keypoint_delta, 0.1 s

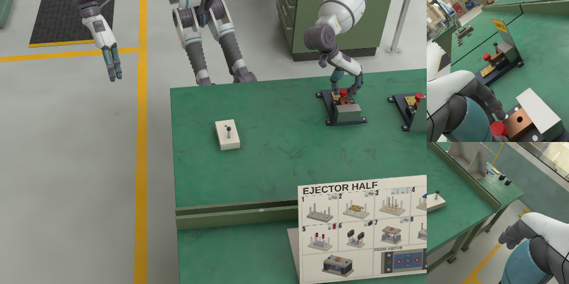R -378 1062 1405, 0 100 0, 39 0 -92, 119, tips 21 -14 152, 30 130 154, 6 130 155. L 458 1241 1445, 0 100 -1, -100 0 0, 27, tips 21 -34 153, 33 -81 154, 9 -81 154. Base. Camera 1326, -2 72 69, 100 2 0

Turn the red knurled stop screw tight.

R501500500 L502501501522500505477500494t503470490i498512496m499512495 B500500500
